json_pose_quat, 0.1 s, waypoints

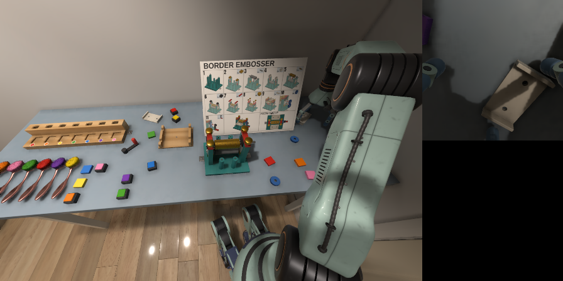R 386 -441 28, -11 -5 -99, 90 42 -12, 117, tips 0 -67 147, 58 33 147, -58 33 146. Base. Camera 76 185 507, 57 -20 -80, -34 -94 0
{"arm": {"position": [0.386, -0.441, 0.028], "rotation": [0.035, -0.538, -0.841, 0.049], "gripper": 0.117, "thumb": [0.000, -0.067, 0.147], "index": [0.058, 0.033, 0.147], "middle": [-0.058, 0.033, 0.146]}, "base": [0.000, 0.000, 0.000]}

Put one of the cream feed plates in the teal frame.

{"arm": {"position": [0.385, -0.441, 0.021], "index": [0.058, 0.034, 0.147], "middle": [-0.057, 0.034, 0.147]}}
